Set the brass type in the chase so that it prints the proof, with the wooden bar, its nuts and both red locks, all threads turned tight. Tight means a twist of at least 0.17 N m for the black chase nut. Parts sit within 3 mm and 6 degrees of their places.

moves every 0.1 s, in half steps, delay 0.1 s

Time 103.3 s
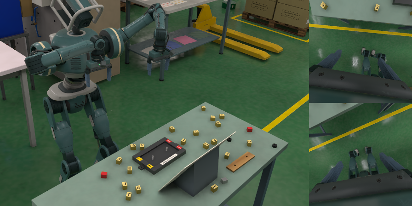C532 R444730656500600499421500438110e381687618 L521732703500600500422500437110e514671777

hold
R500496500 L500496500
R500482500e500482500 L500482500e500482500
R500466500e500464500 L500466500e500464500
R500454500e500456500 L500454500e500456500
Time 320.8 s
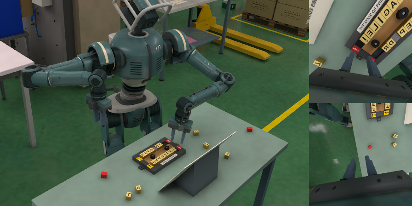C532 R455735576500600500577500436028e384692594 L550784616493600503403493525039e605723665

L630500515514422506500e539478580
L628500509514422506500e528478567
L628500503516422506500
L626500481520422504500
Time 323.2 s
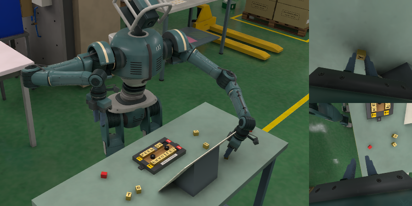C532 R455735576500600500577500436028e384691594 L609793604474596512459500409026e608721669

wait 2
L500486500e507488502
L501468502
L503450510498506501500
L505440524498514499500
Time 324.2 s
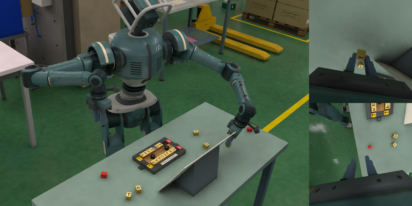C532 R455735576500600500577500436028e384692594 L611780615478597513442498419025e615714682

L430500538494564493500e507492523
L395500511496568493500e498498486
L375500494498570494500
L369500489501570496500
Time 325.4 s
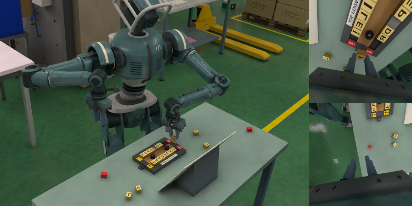C532 R455735576500600500577500436028e384692594 L540781619516597520416502555025e594720649

L461516497504520501500
L485526498
L498522499501502502500
L500512500
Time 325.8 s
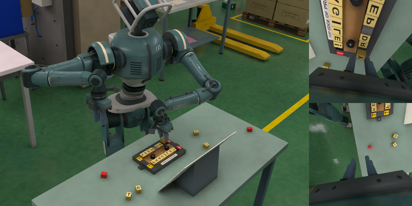C532 R455735576500600500577500436028e384692594 L531784618521596521427501568025e585723643

hold
hold
L500500500
L500502500
L498506499
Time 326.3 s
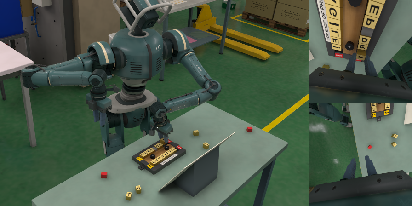C532 R455735576500600500577500436028e384692594 L531786618520596521428500569025e585723643

L498510499
L498510499
L497508497
L497508497
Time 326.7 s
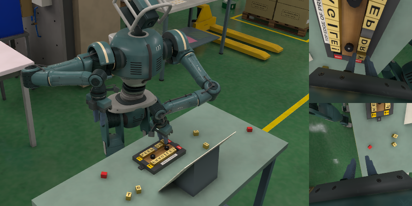C532 R455735576500600500577500436028e384692594 L530787618520596521428500569025e584724643

L497510497
L497508497
L497506497
L499506498
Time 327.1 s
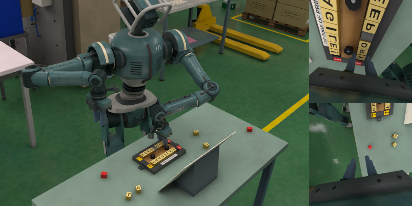C532 R455735576500600500577500436028e384692594 L530789617520596521428500569025e583725643

hold
L500500500500500500500
hold
hold
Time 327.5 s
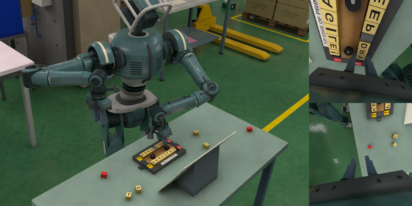C532 R455735576500600500577500436028e384692594 L530789617521595522428500569025e583725642

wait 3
L500500500500500500510
L500500500498500501503
L500500500498500501512
L505490496
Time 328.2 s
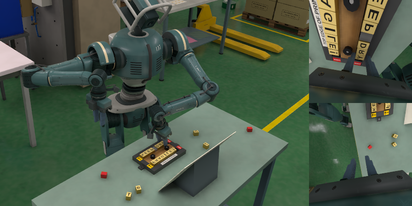C532 R455735576500600500577500436028e384692594 L529789617520596521428500569034e583725643

L506476498
L527468500498496499500
L545474510493492498500
L570488525493486498500
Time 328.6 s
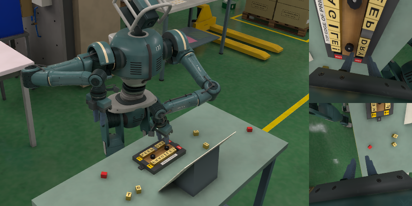C532 R455735576500600500577500436028e384691594 L531786617519596521427500568039e585724644

L594498536492480500500
L609502542490478501500
L614502545490478501500
L614500545492476502500e573470612
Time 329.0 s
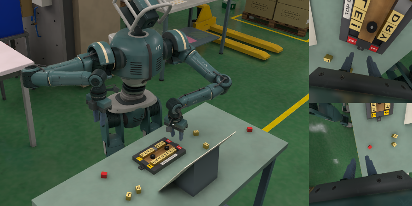C532 R455735576500600500577500436028e384691594 L551784625517597517418504558039e602721659

L616502546492476502500e562464617
L616502546492476500500
L616502545492476500500
L616500545490476503500
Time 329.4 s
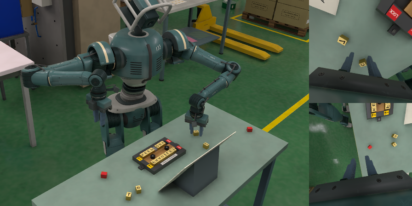C532 R455735576500600500577500436028e384691594 L576785635512598513409506542039e616714685

L616500545490478503500
L616502546492476502500
L616502545492476502500
L616502545492476502500
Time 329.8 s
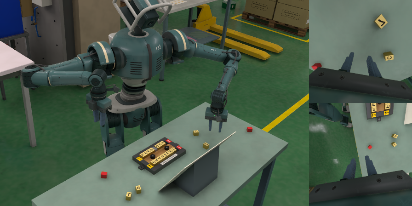C532 R455735576500600500577500436028e384691594 L602785645508599508403506524039e619707709

L616500545493476504500
L616500545493476504500
L615500543493476504500
L606500541495478504500
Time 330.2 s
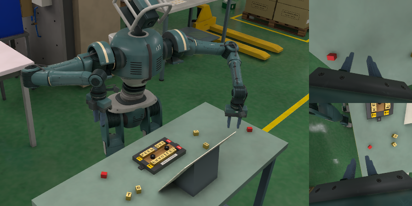C532 R455735576500600500577500436028e384691594 L628785655504600504400503505039e617701722

L592500535497482503500
L569500527496486501500
L543500516498492501500
L524500510500496500500
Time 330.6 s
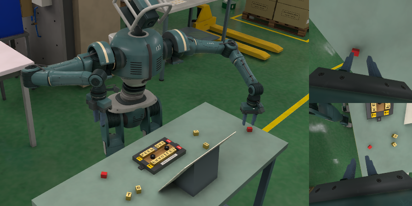C532 R455735576500600500577500436028e384691594 L648785663500600500400500491039e616700725

L509502503
L502502501500498500500
hold
hold
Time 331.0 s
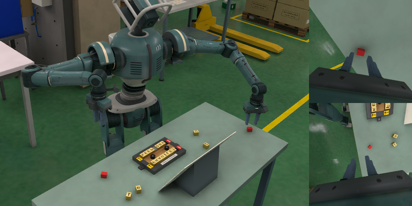C532 R455735576500600500577500436028e384691594 L651785664500600500401500489039e617701724

L500502500e501494498
L498518501500504500500e501498496
L498532501499508498500e502504493
L496538501
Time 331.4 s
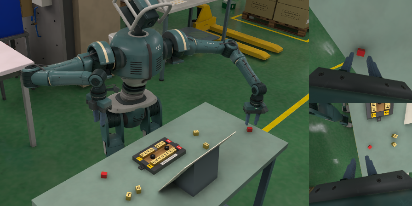C532 R455735576500600500577500436028e384691594 L651787664500600500401500490039e617700724

L499532498500502500477
L500520500
hold
hold
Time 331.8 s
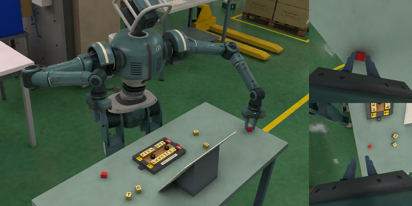C532 R455735576500600500577500436028e384692594 L651794665500600500400500492027e617702721

hold
L500500500
L500498500
L500482500
L498462499
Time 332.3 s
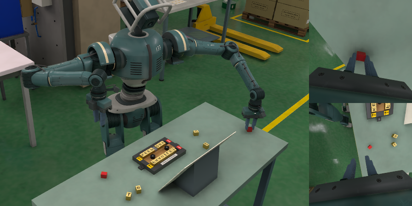C532 R455735576500600500577500436028e384692594 L651793665500600500400500492025e617702721

L490446495500502500500
L476444489500506500500
L448460474500512500500
L420484457501518502500
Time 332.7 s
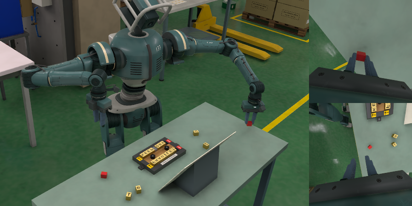C532 R455735576500600500577500436028e384692594 L647782663501600500400501495025e616699725

L400496446501522502500
L390500441500526500500
L385500438500528500500
L385500438501526502500
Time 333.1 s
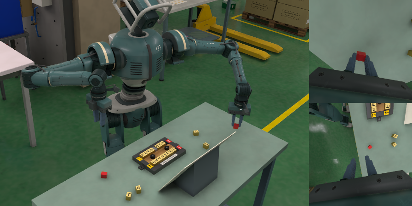C532 R455735576500600500577500436028e384692594 L625781650501600500401501514025e617700722

L386502440501526502500e510518436
L386502440500526500500e508520429
L388500440500526500500e504522417
L388500440501526502500
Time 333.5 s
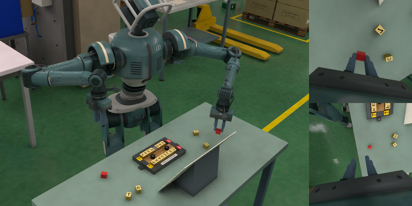C532 R455735576500600500577500436028e384691594 L599781637501600500406500533025e619705709

L387500438498526501500
L386500440498526501500
L386500440500526500500
L388500440500526500500
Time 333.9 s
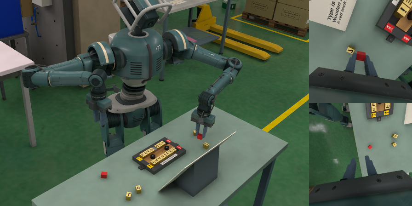C532 R455735576500600500577500436028e384692594 L574781623500600500414501551025e617711687

L393500442501526502500e454518395
L405502449501522502500e451512408
L428506461500516500500
L452512473498512501500
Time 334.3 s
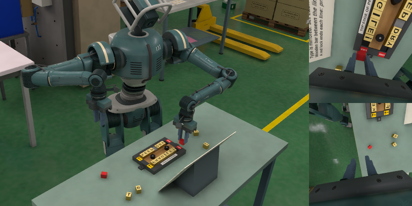C532 R455735576500600500577500436028e384691594 L551782611500600501425500566025e607716664

L477520486
L493524496
L498518501
L500508500
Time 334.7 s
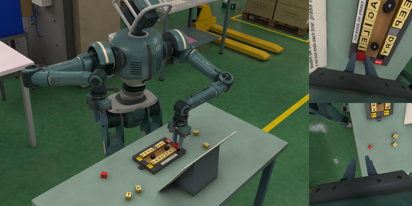C532 R455735576500600500577500436028e384691594 L547786609500600500427500569025e603719658

hold
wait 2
L499502498
L499504496
L499508496
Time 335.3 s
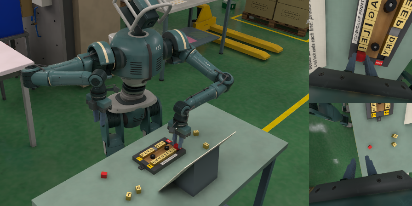C532 R455735576500600500577500436028e384691594 L547787608500600500427500569025e602720658

L499510496
L498510499
L496510499
L498510499
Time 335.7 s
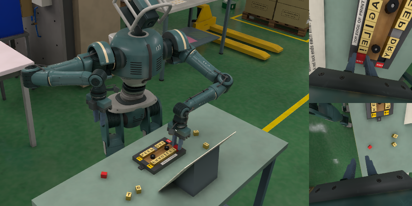C532 R455735576500600500577500436028e384691594 L546788608500600500427500569025e601721658

L500510500
hold
L500504500
hold
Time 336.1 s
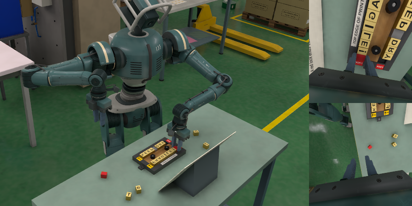C532 R455735576500600500577500436028e384691594 L546790608500600500427500569025e601721658

hold
L500508500
L500512500
L500516500
L501520502
hold
L501520502
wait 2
L501526502
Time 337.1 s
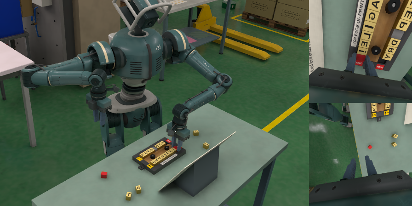C532 R455735577500600500577500436028e384691594 L546790608500600499427501569025e601722658

L501530502
L501534502
L501536502
L501538502
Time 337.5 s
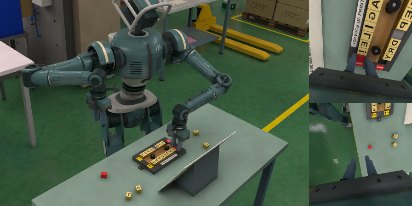C532 R455735577500600500577500436028e384691594 L546791608500600499427501569025e601722658

L501538502502500499500
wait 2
L501540502
L501544502
L501544502
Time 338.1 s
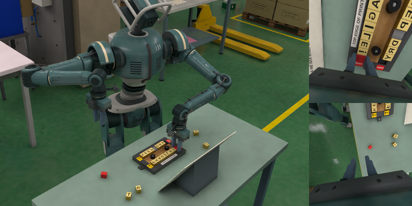C532 R455735577500600500577500436028e384691594 L546791607500600499427501569025e601722658

hold
hold
L501530502
L501520504
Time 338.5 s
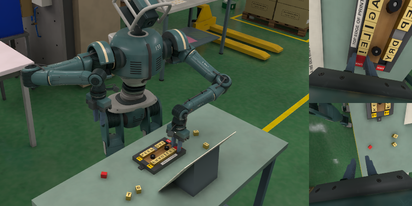C532 R455735577500600500577500436028e384691594 L546791607501600499428502569025e600722658

L501508504
L501500502
L501498502
hold
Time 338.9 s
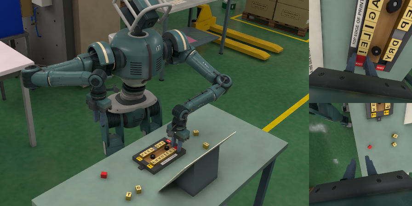C532 R455735576500600500577500436028e384692594 L546791608501600499428501569025e601722658

hold
hold
Re501512498 L500480500
L501462502
L503450503
